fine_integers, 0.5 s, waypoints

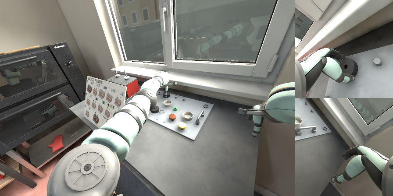R 600 114 122, 0 1 -100, 93 36 0, 66, tips 12 0 104, 20 79 105, 5 78 105. L 655 631 29, 0 -1 -100, -67 -74 1, 47, tips 12 -8 104, 20 -68 105, 5 -67 105. Base. Head 54 26. Camera 160 77 496, 43 72 -54, 79 -59 -17
60020,11380,12186,-17722,-25904,-113,6579,1245,9,10449,1966,7868,10540,516,7827,10535,65509,63077,2923,29223,-11208,42,4673,1239,-789,10432,1960,-6766,10518,511,-6678,10480,0,0,0,9381,4546

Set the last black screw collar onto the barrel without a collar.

59926,11813,12071,-17490,-26059,-53,6578,1250,67,10447,2004,7813,10536,511,7827,10535,61626,60237,11865,29223,-11210,36,3174,1357,-2727,10155,1872,-5643,10358,465,-5766,10230,22,-7,1,9376,4545
